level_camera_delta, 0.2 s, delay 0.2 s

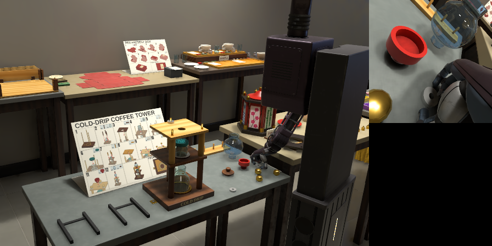R 375 779 1635, -1 100 0, -57 -1 82, 26, tips 14 12 90, 13 65 91, 5 37 62, -8 34 56, -18 33 50. Base. Camera 777, 1 33 94, 100 -3 0

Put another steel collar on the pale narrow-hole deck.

R500501500500500500491t500506500i501492500m500499500r500500500l501500499 B500500500
